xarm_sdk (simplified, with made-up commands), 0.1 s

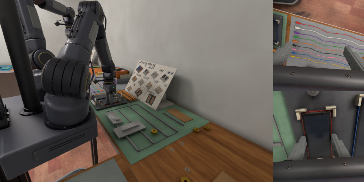R 381 77 31, 0 0 -100, 18 98 0, 52. L 321 482 364, 0 0 -100, 0 100 0, 110. Base. Camera -60 -624 408, 66 66 -35, 72 -69 4
right.set_servo_cartesian([380.8, 76.7, 31.1, -180.0, -0.2, 169.6])
right.set_gripper_position(405)
left.set_servo_cartesian([320.7, 481.8, 364.5, -179.9, -0.1, -180.0])
left.set_gripper_position(850)
base.move(0.0, 0.0, 0.0)

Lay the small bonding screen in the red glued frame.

right.set_servo_cartesian([381.0, 76.5, 30.7, -180.1, -0.4, 169.5])
right.set_gripper_position(360)
left.set_servo_cartesian([320.6, 481.8, 364.5, -180.0, -0.1, -180.0])
